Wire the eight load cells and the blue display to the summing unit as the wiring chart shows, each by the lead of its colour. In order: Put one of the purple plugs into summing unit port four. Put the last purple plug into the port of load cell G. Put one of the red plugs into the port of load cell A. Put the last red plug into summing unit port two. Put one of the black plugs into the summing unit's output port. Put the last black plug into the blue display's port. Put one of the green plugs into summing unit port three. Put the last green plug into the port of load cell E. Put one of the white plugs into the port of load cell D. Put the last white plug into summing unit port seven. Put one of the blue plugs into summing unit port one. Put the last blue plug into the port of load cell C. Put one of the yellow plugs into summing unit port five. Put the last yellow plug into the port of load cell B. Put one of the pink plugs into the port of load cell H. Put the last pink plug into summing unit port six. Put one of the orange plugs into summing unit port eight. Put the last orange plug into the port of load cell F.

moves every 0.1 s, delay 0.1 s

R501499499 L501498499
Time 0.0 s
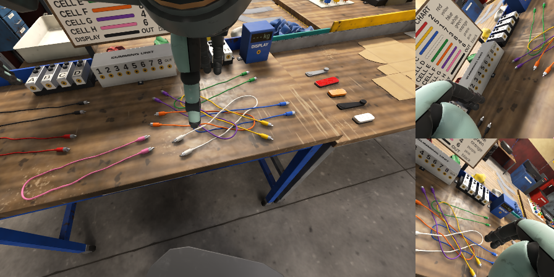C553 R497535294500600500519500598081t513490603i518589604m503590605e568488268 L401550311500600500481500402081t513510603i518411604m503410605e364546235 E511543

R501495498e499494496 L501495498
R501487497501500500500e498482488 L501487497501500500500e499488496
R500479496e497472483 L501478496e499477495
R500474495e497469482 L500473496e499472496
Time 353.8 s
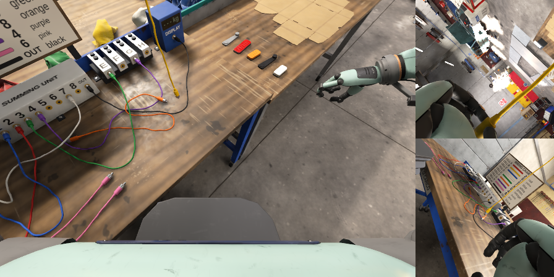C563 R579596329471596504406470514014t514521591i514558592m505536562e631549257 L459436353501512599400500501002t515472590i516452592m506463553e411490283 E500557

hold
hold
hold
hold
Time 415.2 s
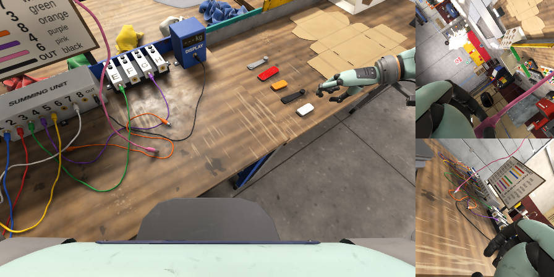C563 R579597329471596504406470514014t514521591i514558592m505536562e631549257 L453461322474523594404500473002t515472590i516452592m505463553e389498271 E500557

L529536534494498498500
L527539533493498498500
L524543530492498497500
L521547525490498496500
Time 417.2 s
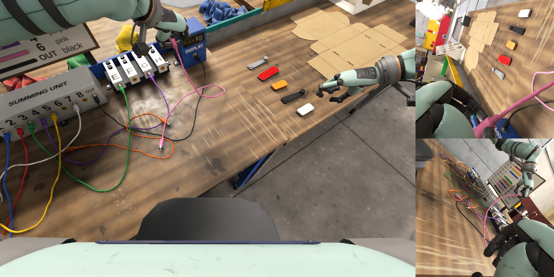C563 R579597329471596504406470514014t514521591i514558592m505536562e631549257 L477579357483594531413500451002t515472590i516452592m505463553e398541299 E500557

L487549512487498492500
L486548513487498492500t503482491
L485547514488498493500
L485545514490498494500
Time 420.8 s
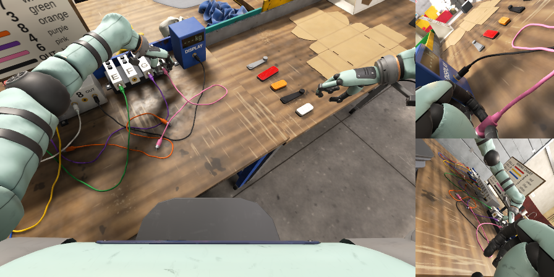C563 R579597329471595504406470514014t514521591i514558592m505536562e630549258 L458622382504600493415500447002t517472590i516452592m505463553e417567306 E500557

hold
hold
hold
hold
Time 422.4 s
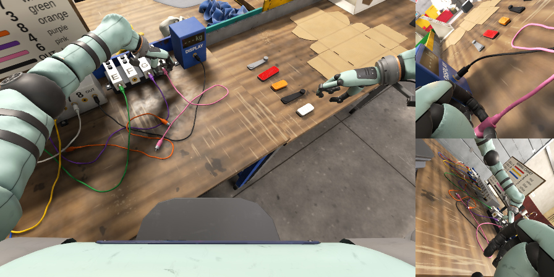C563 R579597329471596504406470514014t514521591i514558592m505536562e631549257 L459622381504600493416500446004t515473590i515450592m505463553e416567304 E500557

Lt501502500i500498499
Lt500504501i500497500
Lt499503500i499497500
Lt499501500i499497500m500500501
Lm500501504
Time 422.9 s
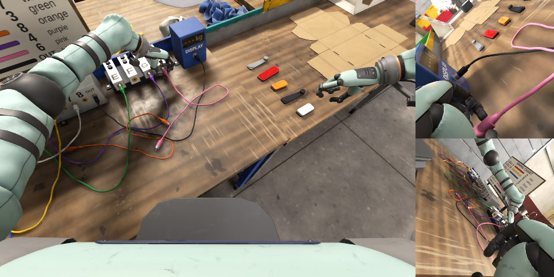C563 R579597329471596504406470514014t514521591i514558592m505536562e631549257 L459622381504600493416500446009t516476591i515447592m505463553e416567304 E500557

L500496498m500500505
L501488495m500500505
L503479491t499503500i499497500m500500505
L508475484503500501500m500500504
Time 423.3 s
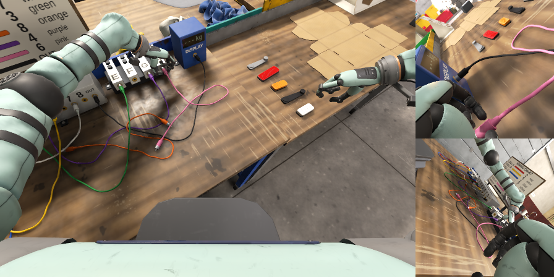C563 R579597329471596504406470514014t514521591i514558592m505536562e631549257 L459620380504600493416500446009t515476590i515445591m505463558e414567304 E500557

L513476477504500502500m500500503e475485492
L512481476504500503500i500499500m500500502
L509486481503500502500
L506492489
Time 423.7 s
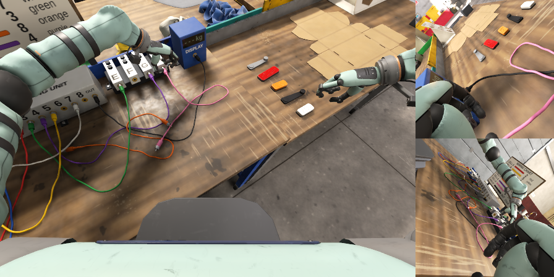C563 R579597329471595504406470514014t514521591i514558592m505536562e631549257 L464611372500600499416500446013t514479590i514442592m505463562e404561301 E500557

hold
hold
hold
hold
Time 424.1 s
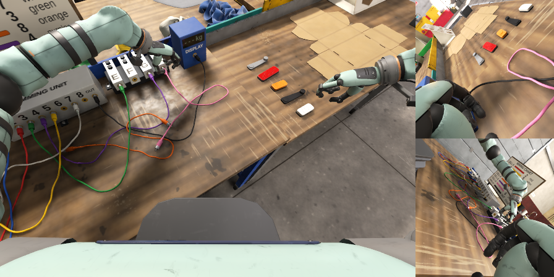C563 R579597329471596504406470514014t514521591i514558592m505536562e631549257 L465610370500600500416500446013t514479590i514442592m505463562e402560300 E500557

B498498507
B494494520
L500498498501500500500 B490491534
B487488545
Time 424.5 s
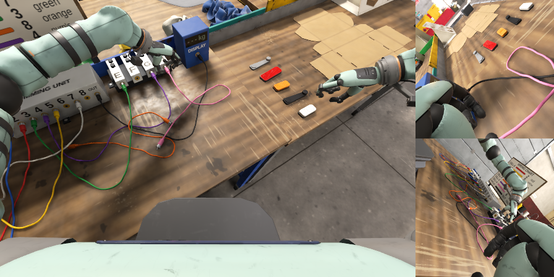C563 R579597328471596504406471514014t514521591i514558592m505536562e631549256 L466610370500600499416500446013t514479590i514442592m505463562e403559299 E500557

B484484556
B481481565
B479480570
B479480572
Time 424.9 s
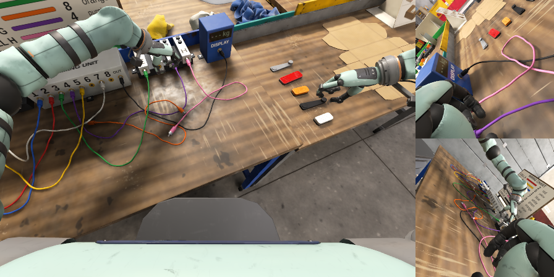C563 R579597329471596504406470514014t514521591i514558592m505536562e631549256 L466610370500600500416500446013t514479590i514442592m505463562e402560300 E500557

B479480572
L499499499 B480480570
B482482564
B484485555
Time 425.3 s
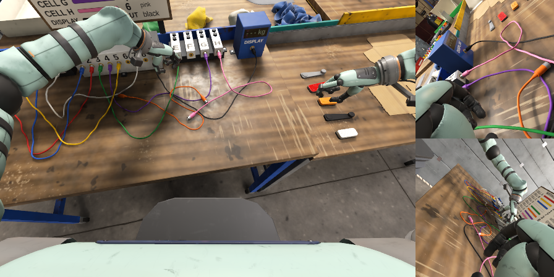C563 R579597329471596504406470514014t514521591i514558592m505536562e631549257 L465609370500600500416500446013t514479590i514442592m505463562e402560300 E500557

B487488544
B491491531
B495495517
hold
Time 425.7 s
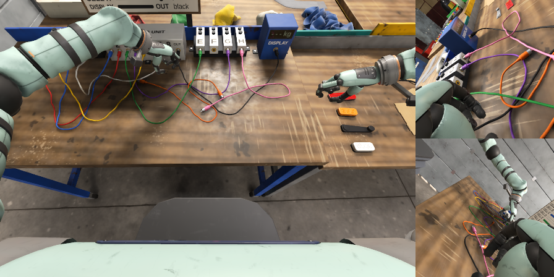C563 R579597329471596504406470514014t514521591i514558592m505536562e630549258 L465609370500600500416500446013t514479590i514442592m505463562e402560301 E500557

hold
hold
hold
hold
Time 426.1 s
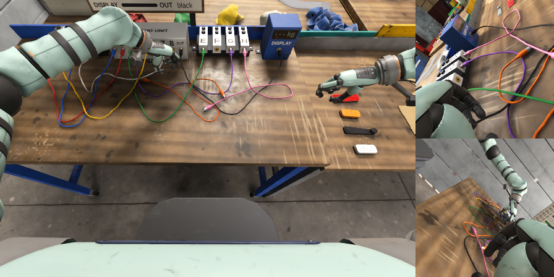C563 R579597329471596504406470514014t514521591i514558592m505536562e631549257 L465610370500600500416500446013t514479590i514442592m505463562e402560300 E500557

L505499494500493500500
L510500490500485500500
L515501486500478500500
L519502482500473500500
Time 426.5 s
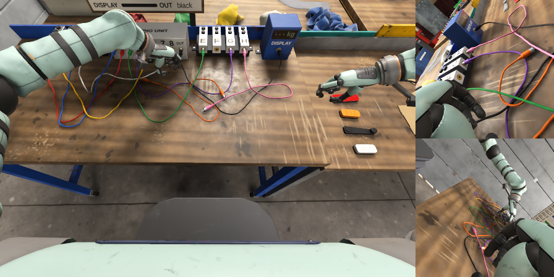C563 R579597329471596504406470514014t514521591i514558592m505536562e631549257 L468610368500600500422500437013t514479590i514442592m505463562e401558300 E500557

L522501480500470500500
L522501480500469499500
L522501481500469499500
L522501482500469500500
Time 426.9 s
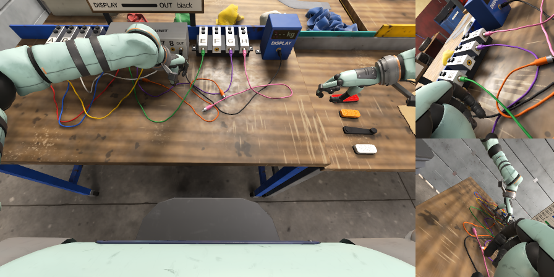C563 R579597329471596504406470514014t514521591i514558592m505536562e631549257 L477611360500600500456500410013t514479590i514442592m505463562e403556301 E500557

L522502482500468500500
L522502481500468500500
L522501480500469500500
L521502480500469500500
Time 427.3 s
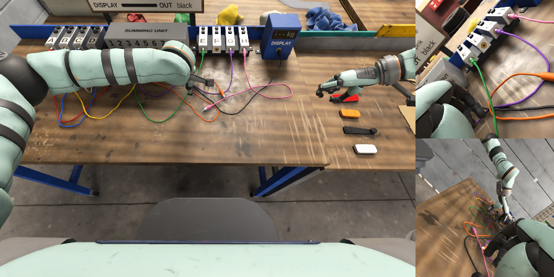C563 R579597329471596504406470514014t514521591i514558592m505536562e631549257 L487613353501600500502500400013t514479590i514442592m505463562e415558307 E500557

L521502481499469500500
L520502482499471501500
L515501485499477501500
L510500490500484500500
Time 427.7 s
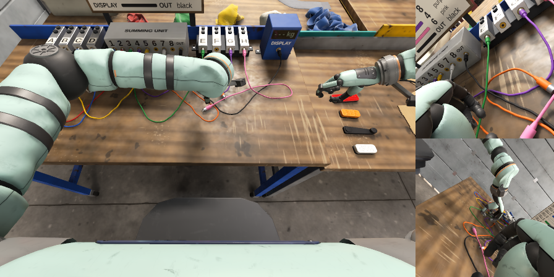C563 R579597329471596504406470514014t514521591i514558592m505536562e630549257 L496614345501600501545500411013t514479590i514442592m505463562e434558311 E500557

L505499494500491500500
hold
hold
hold
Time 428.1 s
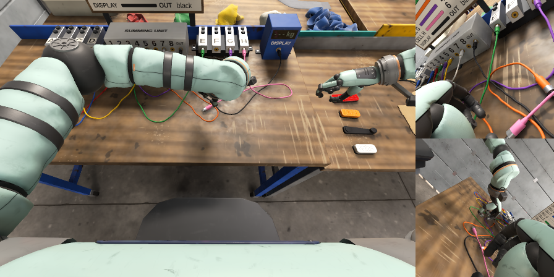C563 R579597329471596504406470514014t514521591i514558592m505536562e630549257 L499614342500600501559501419013t514479590i514442592m505463562e440556311 E500557

hold
hold
L499499498
hold
hold
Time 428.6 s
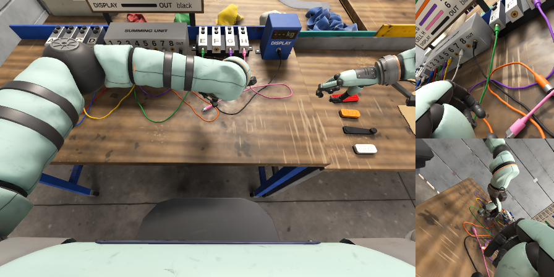C563 R579597329471595504406470514014t514521591i514558592m505536562e630549257 L499614342500600501558500419013t514479590i514442592m505463562e440556311 E500557

hold
L499509503
L499519507
L500524510500499500500
L500526509
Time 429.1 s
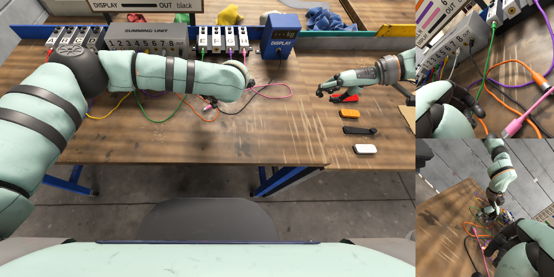C563 R579597329471596504406470514014t514521591i514558592m505536562e630549257 L499619344500600500559500419013t514479590i514442592m505463562e441559311 E500557

L499522506
L499516503
L499514500
L499512499
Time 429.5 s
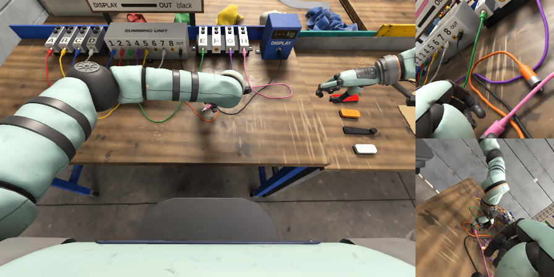C563 R579597329471596504406470514014t514521591i514558592m505536562e630549257 L499629347500600500559500419013t514479590i514442592m505463562e443566309 E500557

L499507499
hold
hold
Lt500497500i500503500
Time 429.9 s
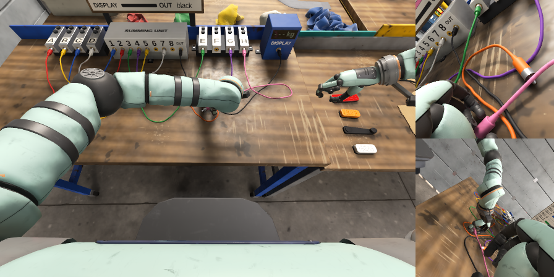C563 R579597329471596504406470514014t514521591i514558592m505536562e630549257 L499633347500600500559500419013t514479590i514442592m505463562e444568308 E500557

Lt501495500i501505500
hold
Li500505500
Li500505500
Lt500499500i501505500
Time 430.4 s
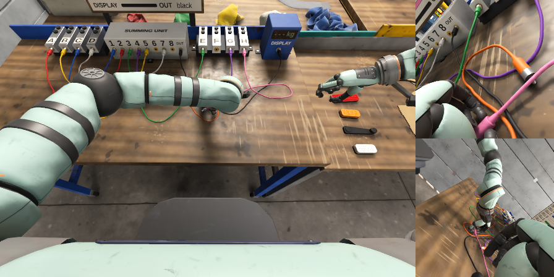C563 R579597329471596504406470514014t514521591i514558592m505536562e630549257 L499633347500600500559500419007t515474590i515447592m505463562e444568308 E500557

Lt500498500i501505500
Lt500499499i501504498
Lt501490495i502510494m500500498
Lt502483490i503516488m500500497
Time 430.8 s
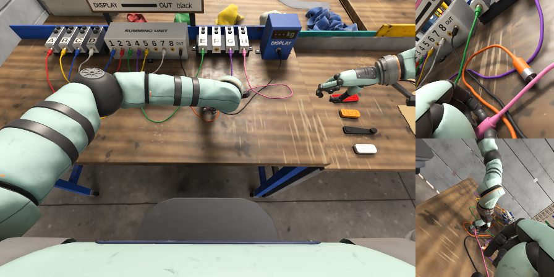C563 R579597329471596504406470514014t514521591i514558592m505536562e630549257 L499633347500600500559500419004t515474591i516451592m505463562e444568308 E500557

Lt502481489i503517488
Lt503480489i503518488m500500497
Lm500500497
hold
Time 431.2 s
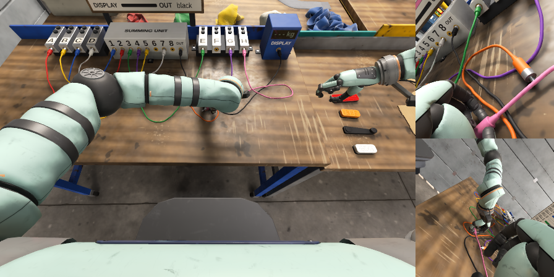C563 R579597329471596504406470514014t514521591i514558592m505536562e630549257 L499633347500600500559500419002t515472589i516452591m505463559e444568308 E500557

Li504519487m500500497
L499497499
L499491499
L499483499m500500498
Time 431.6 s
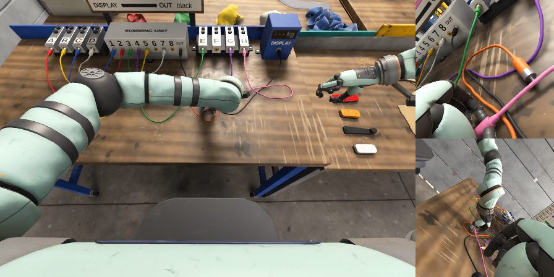C563 R579597329471596504406470514014t514521591i514558592m505536562e630549257 L499633347500600500559500419001t515472590i516452592m505463556e444568308 E500557

L499475499500499500500
L499471498
L499472499m500499498
L499478499
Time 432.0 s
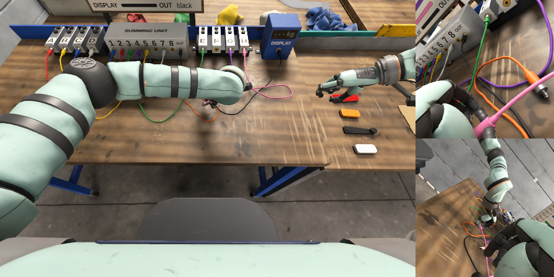C563 R579597329471595504406470514014t514521591i514558592m505536562e630549257 L499623347500600501560500420001t515472590i516452592m505463554e442563310 E500557

L499488499
L499495499
hold
hold
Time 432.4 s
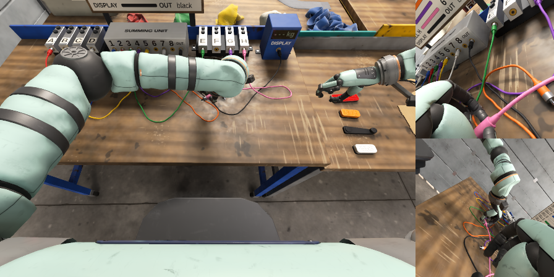C563 R579597329471596504406470514014t514521591i514558592m505536562e630549257 L499618347500600500560500420002t515472590i516452592m505462552e442559311 E500557

hold
B508504491
B521511474
B533517458
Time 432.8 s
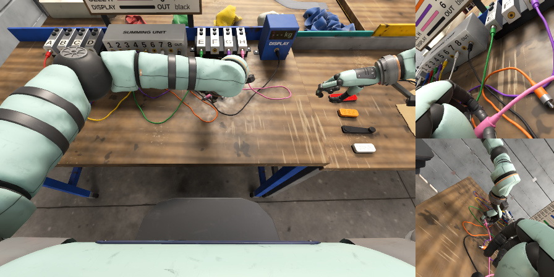C563 R579597330470595505406470514014t514521591i514558592m505536562e630549259 L499617348500600501560501420002t515472590i516452592m505462552e441559311 E500557

B543521447
B548524442
B547524442
B541520450
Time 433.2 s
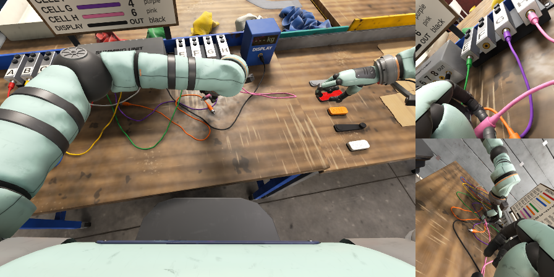C563 R579597329471596504406471514014t514521591i514558592m505536562e632549257 L499618347500600500560500420002t515472590i516452592m505462552e442559306 E500557

B530515463
B516508480
hold
hold
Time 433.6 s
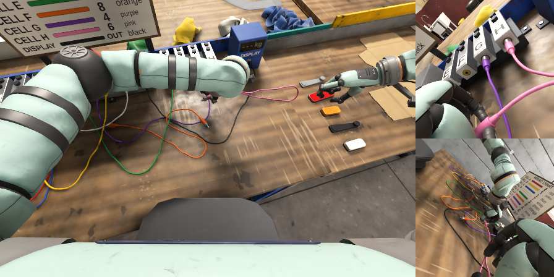C563 R579597327471596504406471514014t514521591i514558592m505536562e631548254 L500618346500600500560500420002t515472590i516452592m505462552e443559308 E500557

hold
hold
hold
hold
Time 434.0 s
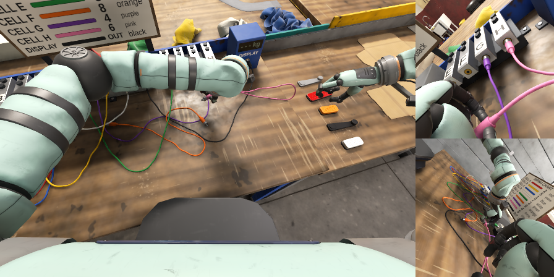C563 R579597329471595504406470514014t514521591i514558592m505536562e630549257 L499618347500600500560500420002t515472590i516452592m505462552e442559311 E500557

hold
hold
L490497496500507500500
L479497496499514500500
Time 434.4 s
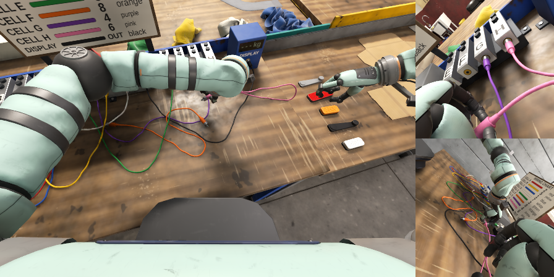C563 R579597329471595504406470514014t514521591i514558592m505536562e630549257 L499618347500600500559500419002t515472590i516452592m505462552e442559311 E500557

L469498495499521499500
L462498494499526499500
L459497493498529499500
L460496493498529500500
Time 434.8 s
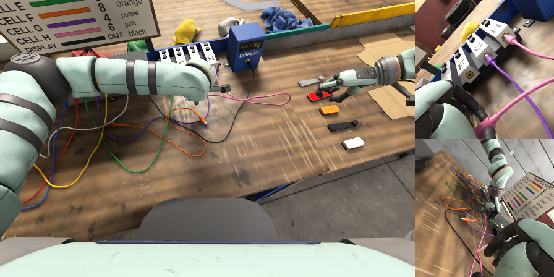C563 R579597329471595504406470514014t514521591i514558592m505536562e631549257 L485617345501600499528498404002t515472590i516452592m505462552e422560308 E500557

L460496493499529500500
L460497493498530500500
L459497493498530500500
L459497493498529500500
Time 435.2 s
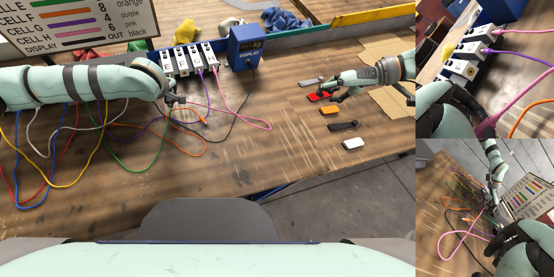C563 R579597329471595504406470514014t514521591i514558592m505536562e631549257 L468616342499600496483496402002t515472590i516452592m505462552e397559298 E500557

L459497493498529500500
L459497493497529500500
L459496493497529500500
L459496494498529501500
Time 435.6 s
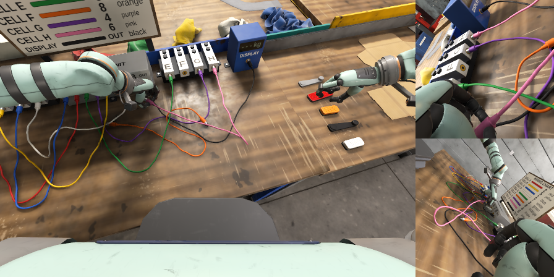C563 R579597329471595504406470514014t514521591i514558592m505536562e631549257 L450615339496600495442493419002t515472590i516452592m505462552e381551284 E500557

L460497494499529501500
L460497494498529500500
L460497495498529500500
L463499497499527501500
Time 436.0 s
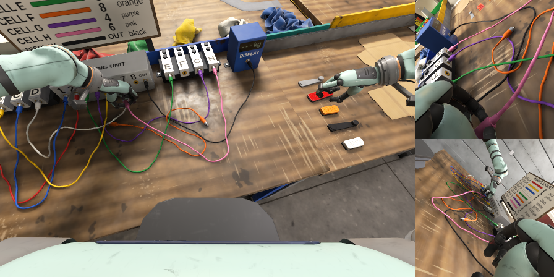C563 R579597329471596504406470514014t514521591i514558592m505536562e631549257 L433614337492600496413491452002t515472590i516452592m505462552e374546274 E500557

L474506504499518500500
L486511510499509500500
L494508508
hold
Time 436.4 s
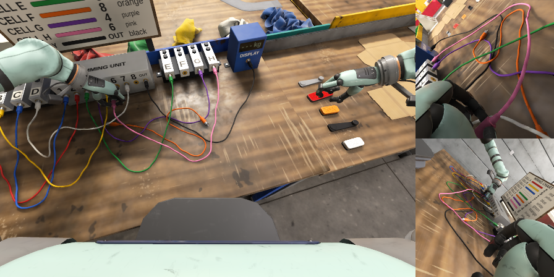C563 R579597329471596504406470514014t514521591i514558592m505536562e631549257 L423618339491600498404491473002t515472590i516452592m505462552e374549273 E500557

hold
Lt503481489i504519485
hold
hold
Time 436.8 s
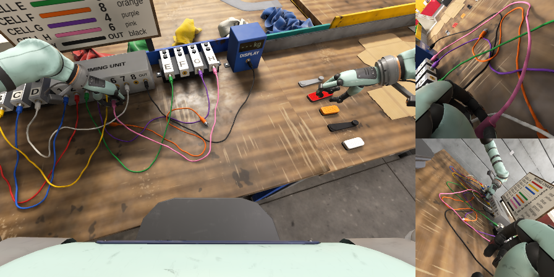C563 R579597329471596504406470514014t514521591i514558592m505536562e631549257 L423618340490600498404490473002t515472590i516452592m505462552e374550274 E500557

L500499501
hold
hold
hold
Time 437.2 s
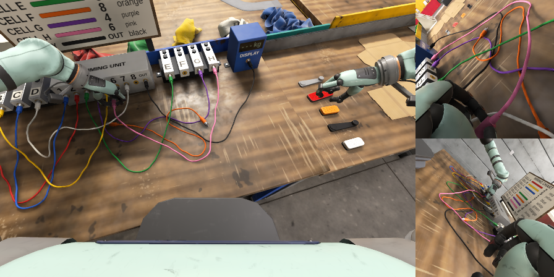C563 R579597329471596504406470514014t514521591i514558592m505536562e631549257 L423618340490600498404490473002t516472590i516452592m505462552e375550274 E500557

L498502510499500500500
L496506521
L495508526
L495507526500500500500
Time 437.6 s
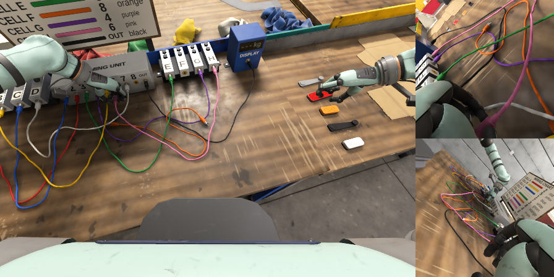C563 R579597329471596504406470514014t514521591i514558592m505536562e631549257 L422620346491599496404490473002t516472590i516452592m505462552e377553278 E500557

L495503521
L496500515
L497498511
L497498509
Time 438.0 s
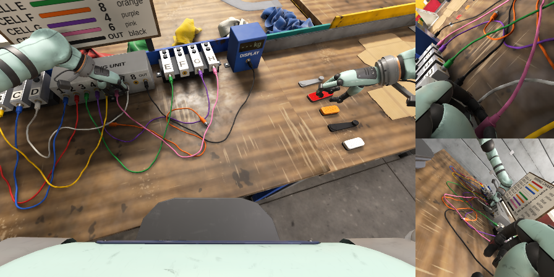C563 R579597329471596504406470514014t514521591i514558592m505536562e631549257 L420622355491599496404490473002t516472590i516452592m505462552e383557284 E500557

L496499511
L497500512
L496500511
Le505497506
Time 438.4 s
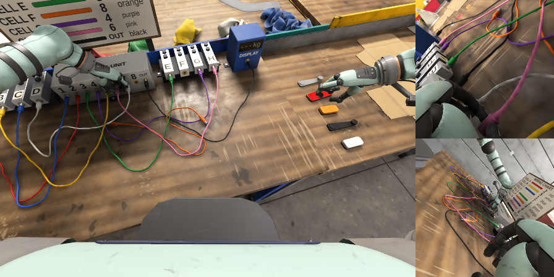C563 R579597330471595505406470514014t514521591i514558592m505536562e630549259 L419622359491600497404490474002t520472590i516452592m505462552e385558289 E500557

hold
hold
hold
hold
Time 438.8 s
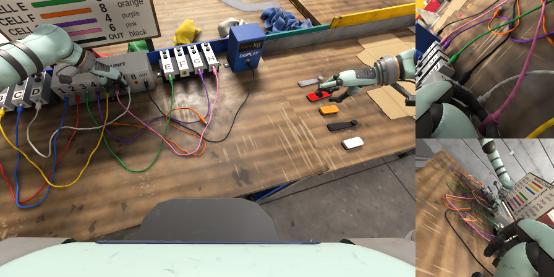C563 R579597330471596504406470514014t514521591i514558592m505536562e630549258 L419622360491600497404490474002t519472590i516452592m505462552e386558289 E500557

L498500500
L498501498
L498501501
L497501504
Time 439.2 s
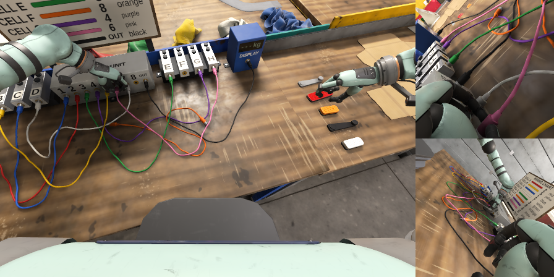C563 R579597329471595504406470514014t514521591i514558592m505536562e630549258 L419622359491600497404490474002t519472590i516452592m505462552e386557288 E500557

L496501505
L497501504
hold
hold
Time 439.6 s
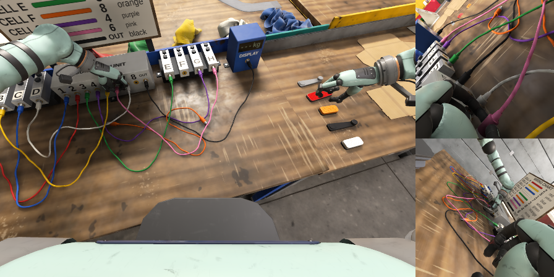C563 R579597330471595504406470514014t514521591i514558592m505536562e630549259 L418622360491600497404490474002t519472590i516452592m505462552e387558290 E500557

L497501501
L498501499
L499501497
L499501495
